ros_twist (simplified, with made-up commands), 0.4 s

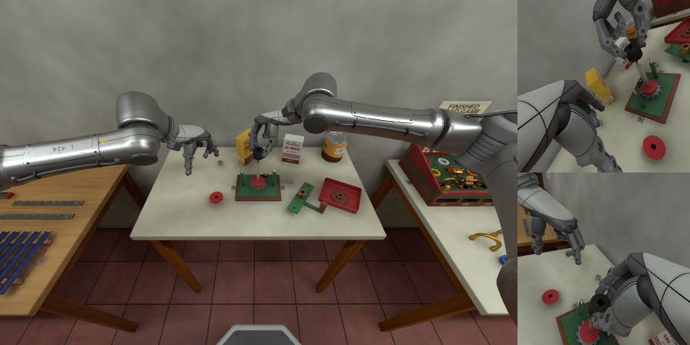R 613 -2 945, -24 27 -93, 77 64 -1, 25, tips 15 29 134, 26 70 135, 6 70 135, -12 46 60. L 590 172 917, 0 -1 -100, -82 57 0, 76, tips 10 3 135, 21 -105 137, 4 -74 128, -11 -44 71. Base. Head 0 46. Camera 137 1 1340, 69 0 -72, 0 -100 0

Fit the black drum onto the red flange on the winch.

right_twist: {linear: {x: 0.000, y: 0.000, z: 0.000}, angular: {x: 0.00, y: 0.00, z: 0.00}}
right_gripper: {position: 0.010}
right_thumb: {thumb_x: 0.000, thumb_y: 0.000, thumb_z: 0.000}
right_index: {index_x: 0.000, index_y: 0.000, index_z: 0.000}
right_middle: {middle_x: 0.000, middle_y: 0.000, middle_z: 0.000}
right_ring: {ring_x: 0.000, ring_y: 0.000, ring_z: 0.000}
left_twist: {linear: {x: 0.000, y: 0.000, z: 0.000}, angular: {x: 0.00, y: 0.00, z: 0.00}}
left_gripper: {position: 0.104}
left_thumb: {thumb_x: -0.001, thumb_y: 0.003, thumb_z: 0.000}
left_index: {index_x: 0.005, index_y: -0.002, index_z: -0.001}
left_middle: {middle_x: 0.007, middle_y: -0.024, middle_z: -0.001}
left_ring: {ring_x: 0.000, ring_y: 0.000, ring_z: 0.000}
cmd_vel: {linear: {x: 0.000, y: 0.000}, angular: {z: 0.000}}
head: {pan: 0.00, tilt: 0.00}
